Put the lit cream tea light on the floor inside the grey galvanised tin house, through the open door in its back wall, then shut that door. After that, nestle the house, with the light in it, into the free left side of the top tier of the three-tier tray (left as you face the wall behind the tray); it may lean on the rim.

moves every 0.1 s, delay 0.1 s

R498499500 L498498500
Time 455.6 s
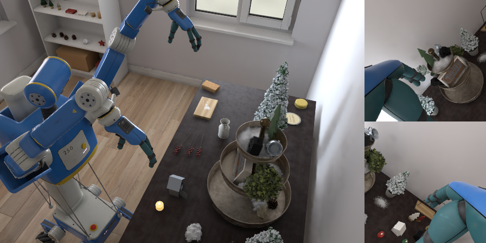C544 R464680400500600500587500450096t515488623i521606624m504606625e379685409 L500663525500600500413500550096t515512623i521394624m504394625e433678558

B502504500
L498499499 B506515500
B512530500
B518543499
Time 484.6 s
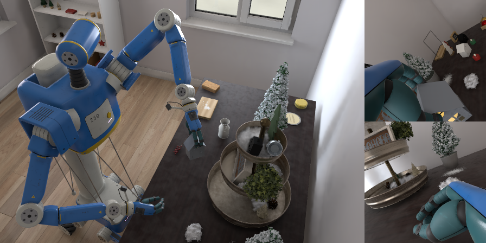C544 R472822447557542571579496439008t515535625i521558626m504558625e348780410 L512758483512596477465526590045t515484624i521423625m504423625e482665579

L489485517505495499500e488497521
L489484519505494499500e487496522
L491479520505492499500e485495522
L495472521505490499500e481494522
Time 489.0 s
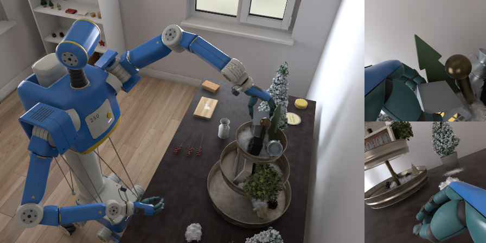C544 R472822447557542571579496439008t515535625i521558626m504558625e348780410 L579719480511596475401512504045t515484624i521423625m504423625e492675557

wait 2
Lt501487498i499507499m501505499
Lt501495500i500503500m500502500
Lt500501500i500499500m500499500
Lt500503500i500497500m500497500
Lt500505500i500495500m500495500
Lt500513500i500487500m500487500
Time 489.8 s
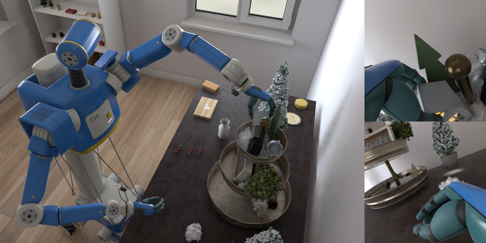C544 R472822447557542571579496439008t515535625i521558626m504558625e348780410 L578719480511596475401512504050t515486624i521421625m504421625e492675557

Lt500511500i500489500m500489500
Lt500507500i500493500m500493500
hold
hold
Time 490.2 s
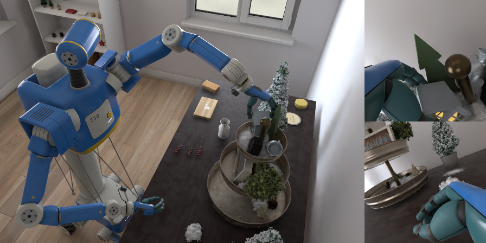C544 R472822447557542571579496439008t515535625i521558626m504558625e348780410 L578719480511596475401512504072t515497624i521410626m504410625e492675557

hold
L498499501
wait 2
L498498501
hold
L498498501
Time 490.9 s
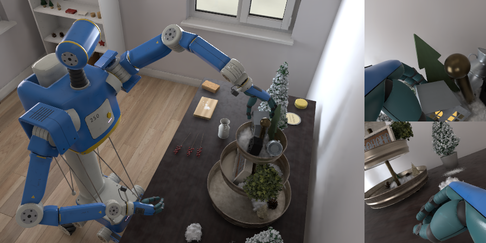C544 R472822447557542571579496439008t515535625i521558626m504558625e348780410 L578719480511596475401512504072t515497624i521410626m504410625e492675557

L498496502
L497493503
L497486505
L496480506
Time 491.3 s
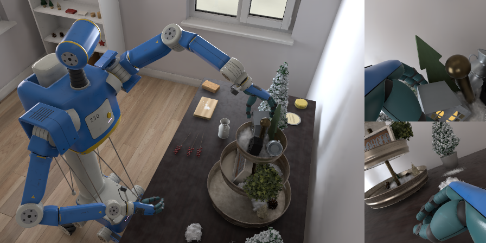C544 R472822447557542571579496439008t515535625i521558626m504558625e348780410 L577716481511596475401512504072t515497624i521410626m504410625e492674558

L495476507
L492476509
L482476514
L469479519e484482527
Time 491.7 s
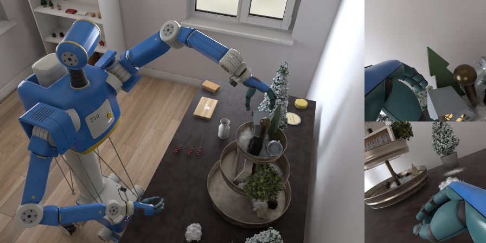C544 R472822447557542571579496439008t515535625i521558626m504558625e348780410 L574708484511596475401512504072t515497624i521410626m504410625e489671562

L459481523e479480535
L455484525e479483538
L462488521e484490531
L474492514e489494520
